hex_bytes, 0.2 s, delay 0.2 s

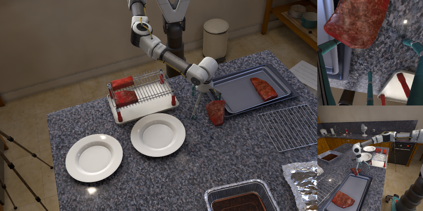R 141 1245 1162, -4 99 14, -100 -3 -7, 166, tips 0 -92 196, 81 62 192, -65 37 200. Base. Camera 1258, -5 73 68, 100 7 0

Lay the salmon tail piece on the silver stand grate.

7FF8057FF8008008003F480085C8157A178F807800800800800800800
